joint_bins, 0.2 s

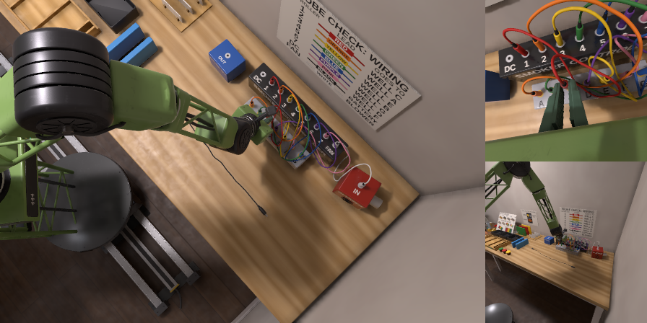R joints 0 46 113 117 24 -148, 917 90 101, 50 36 -79, 58 -82 0, 10. Torso joints 740. Camera 826 -223 1188, -1 17 -99, 99 -14 -3

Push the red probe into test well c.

128 129 128 129 128 127 0 128
